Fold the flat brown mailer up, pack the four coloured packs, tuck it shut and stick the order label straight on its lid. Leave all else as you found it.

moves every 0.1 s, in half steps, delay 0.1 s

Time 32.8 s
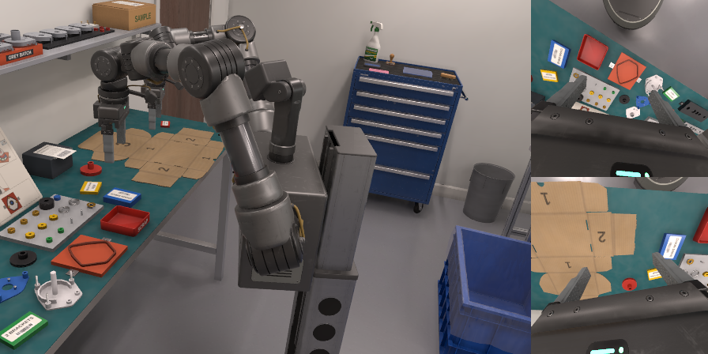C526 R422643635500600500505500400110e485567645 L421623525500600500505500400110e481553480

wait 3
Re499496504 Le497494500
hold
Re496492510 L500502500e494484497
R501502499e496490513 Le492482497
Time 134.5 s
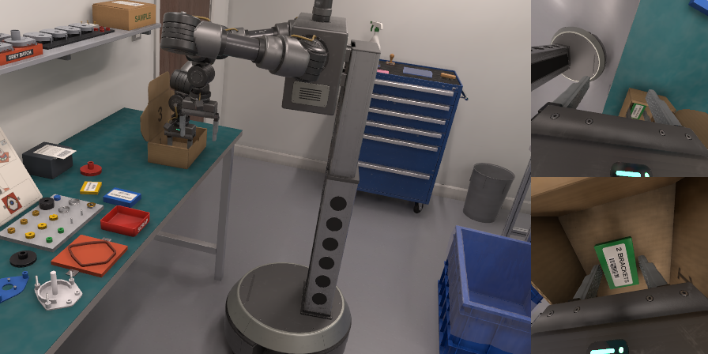C526 R436693684500600500401500517065e464589726 L459653635500600500401500513099e450558581

hold
hold
hold
R500482500 L490502490500510500500
R500462500 L478506480500522500500
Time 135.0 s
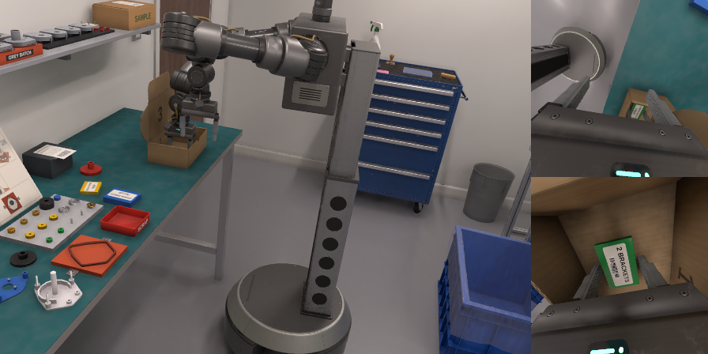C526 R436693684500600500402500517065e464589726 L459653635500600500401500514099e450558581

R500430500 L455512462500540500500
R500404500 L439518448500556500497
R505382509 L421522432500572500500e522510442
R515376522 L411524422501582501500e524508450
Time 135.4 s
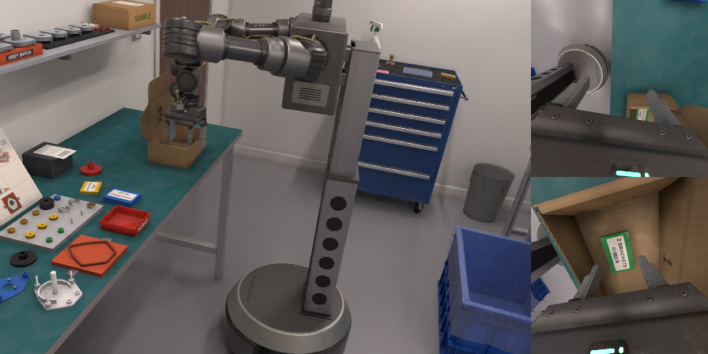C526 R436678684499600500402499517065e462579730 L449656627501600500410501544097e453560574

R527388543500508500500 L405526419500588503500e521506455
R537412564499518499500 L405526419500590503500e515506472
R542440584499536499500 L403526419500590503500
R542464598499554501500 L403526419500588503500
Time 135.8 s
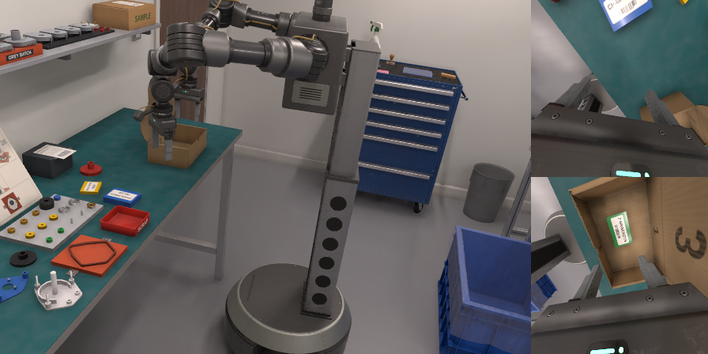C526 R442657694499600500403499525065e462562743 L430661610501600500452500588096e457562565

R536484604499576501500e519492612 L408532425500584503500e497526500
R529494605497592503521e525502609 L416540431499578501500e488536514
R524498602497600503500e530508607 L432546444499562501500e484544518
R519500601496604501500e535512600 L448546458500548503500e490540518
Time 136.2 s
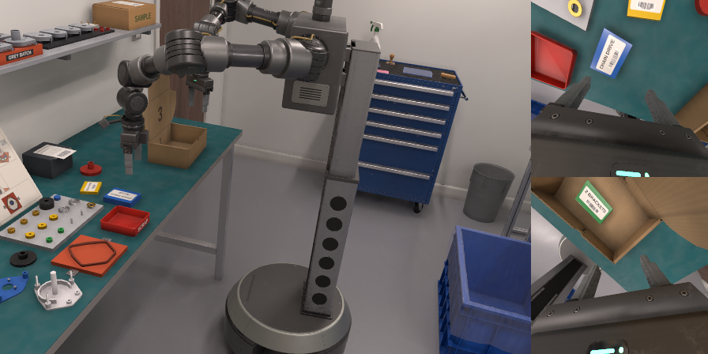C526 R448653714496600499431498573078e466559766 L412668595501600500506500600096e456566565

R518502602494608503500e542512601 L467540474500532503500e491536514
R518502602494608503500e548504596 L482528487499518501500e493530513
R518500602494608503500e552490589 L493514496500508500500
R518500602491608503500e558490583
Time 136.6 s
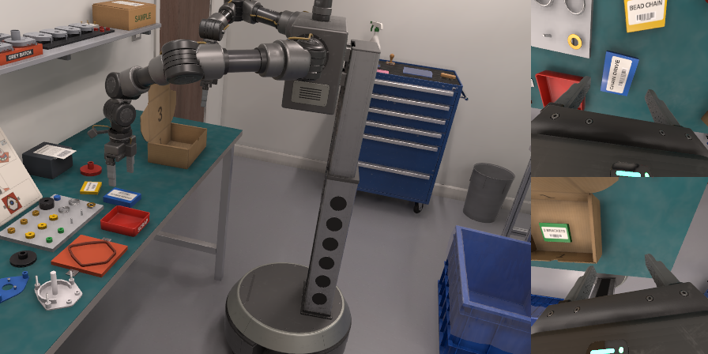C526 R452653735493600499500501600086e474561787 L406676590500600500526500597096e454573569

R517498598490608504500
R514500595489608503500
R504500588489608503500
R490502579489608503500
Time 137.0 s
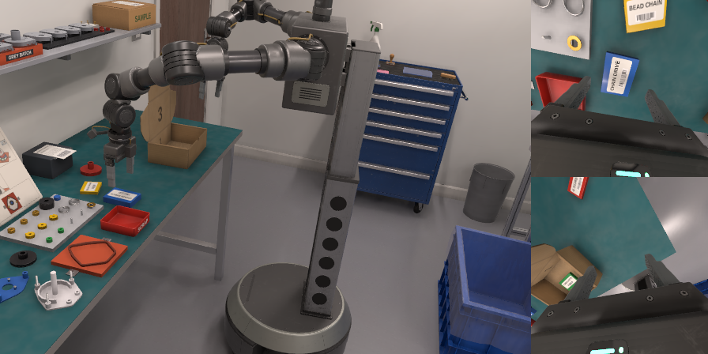C526 R455653755490599497569509572086e487561804 L405676589500600500527500596096e454574569

R471502562487606501500e532508530
R454502544487606501500e512508513
R432502524486606503500e490510493
R416504511486608503500e474514478
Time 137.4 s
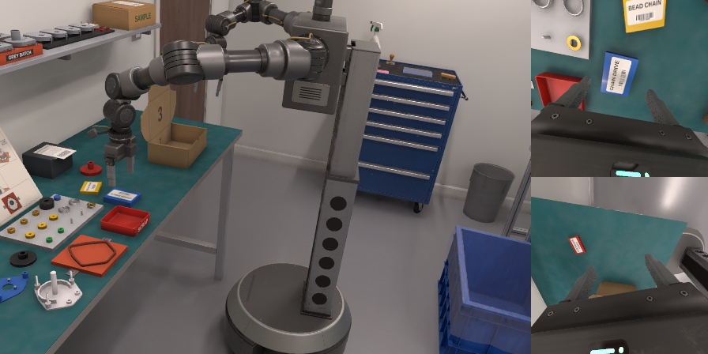C526 R448654767486599497599514503086e495564812 L406676590500600500527500596096e454574569

R407504501483606503500e462516467 L500502500
R401506495483606503500e454518455
R400510494483604503500
R405518494483598503500
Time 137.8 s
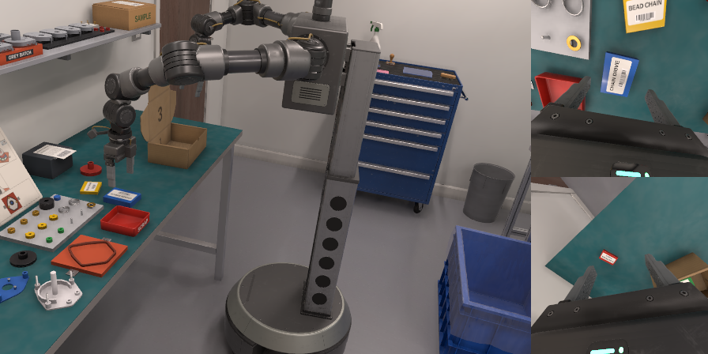C526 R429655767483599497574511433086e488567806 L405676590500600500527500596096e454574569

R415536493483588503500
R431556494486572503500
R451572498490550501500
R468576498494532503500
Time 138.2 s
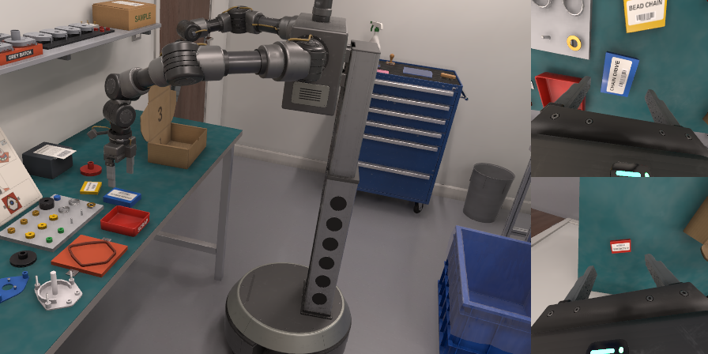C526 R413663766481598497525502403086e479576795 L405676590500600500527500596096e454575569

R484566498497516503500
R494548500
R500526500
hold
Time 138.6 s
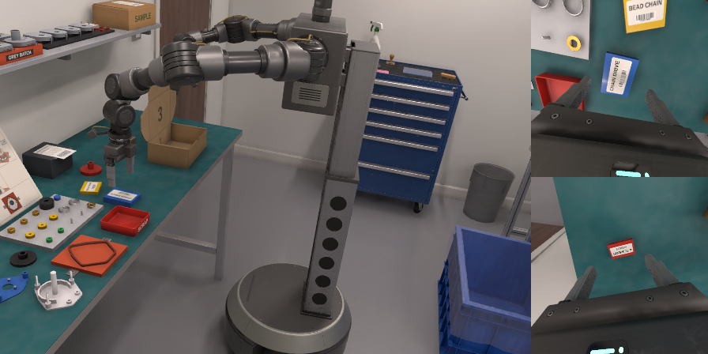C526 R409675766480598497514499401086e476585790 L405676590500600500527500596096e454575569

hold
R500500500
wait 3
L504498499
hold
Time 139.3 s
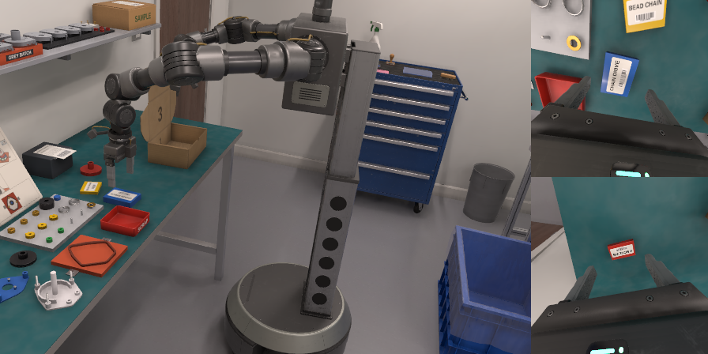C526 R409676766479598497514500401086e476586790 L405676590500600500527500596096e454575569

hold
hold
L501526499500500500497
L504554496
